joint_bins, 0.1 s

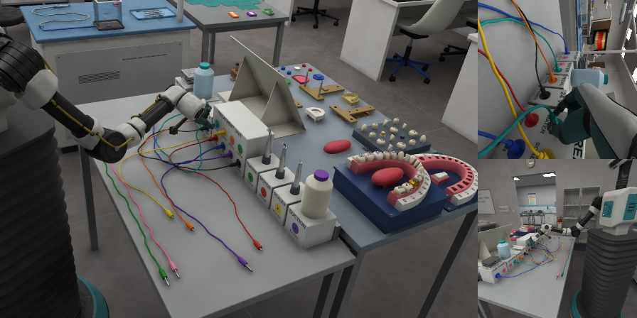R joints 27 16 78 37 -55 -85, 646 -328 114, 61 -33 -72, 48 88 0, 5, tips 17 33 124, 16 62 126, 6 45 63, -10 43 56, -22 42 51. Torso joints 430. Base. Camera -632 -1171 1022, 72 40 -57, 53 -84 9

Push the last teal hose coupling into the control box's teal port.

128 128 128 128 128 128 35 127 129 128 127 127 128 128 129 129 128 128 128 128 128 129 128 128 128 128
